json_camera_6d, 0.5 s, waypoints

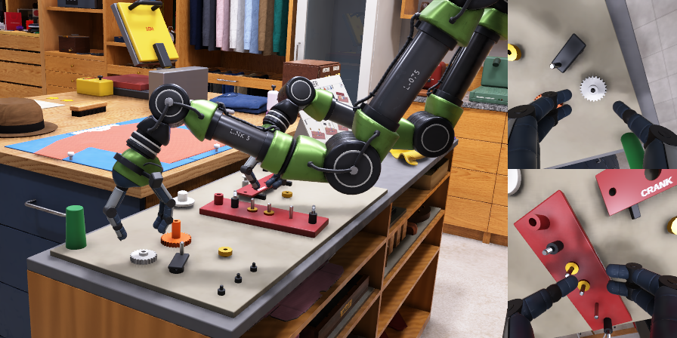R 24 47 1359, -10 97 20, 74 -6 67, 34, tips 0 -26 130, 12 25 131, -12 25 131. L -212 110 1082, 0 95 30, -85 16 -50, 56, tips 0 37 146, 12 -36 146, -12 -36 146. Base. Camera 480, 5 -96 -27
{"right": {"position": [0.024, 0.047, 1.359], "rotation": [-0.668, -0.217, 0.712, 0.737, -0.062, 0.673], "gripper": 0.034, "thumb": [0.000, -0.026, 0.130], "index": [0.012, 0.025, 0.131], "middle": [-0.012, 0.025, 0.131]}, "left": {"position": [-0.212, 0.110, 1.082], "rotation": [0.520, 0.253, -0.816, -0.854, 0.157, -0.495], "gripper": 0.056, "thumb": [0.000, 0.037, 0.146], "index": [0.012, -0.036, 0.146], "middle": [-0.012, -0.036, 0.146]}, "base": [0.000, 0.000, 0.000]}

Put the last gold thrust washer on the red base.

{"right": {"position": [0.163, 0.001, 1.519], "rotation": [-0.666, -0.222, 0.712, 0.743, -0.112, 0.660], "gripper": 0.034, "thumb": [0.000, -0.027, 0.130], "index": [0.012, 0.025, 0.131], "middle": [-0.012, 0.025, 0.131]}, "left": {"position": [-0.211, 0.110, 1.082], "rotation": [0.520, 0.253, -0.816, -0.854, 0.156, -0.496], "gripper": 0.057, "thumb": [0.000, 0.038, 0.146], "index": [0.012, -0.036, 0.146], "middle": [-0.012, -0.036, 0.146]}, "base": [0.000, 0.000, 0.000]}
